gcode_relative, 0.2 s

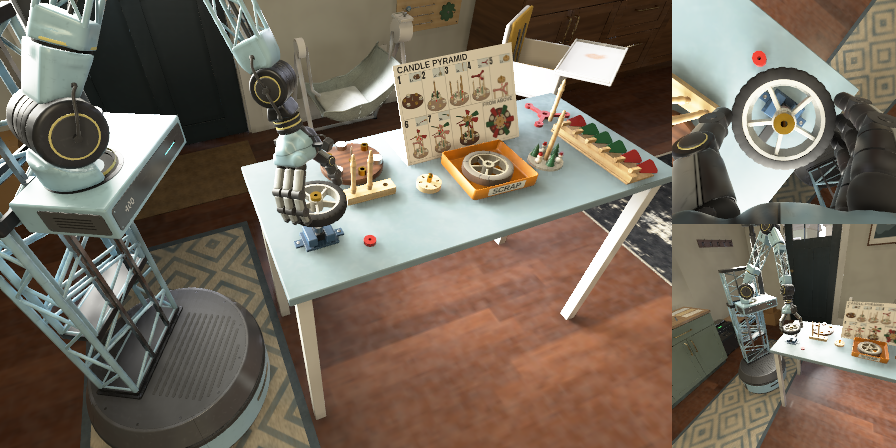R 532 112 148, 29 -16 -94, -48 -88 1, 142, tips 0 -83 176, 30 75 180, 0 82 178, -30 80 178. Base. Camera 696 -636 803, -11 70 -70, 99 13 -3

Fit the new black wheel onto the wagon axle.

G91 G1 X0.0 Y0.0 Z-5.7 A0.0 B0.0 C0.0 S126.6
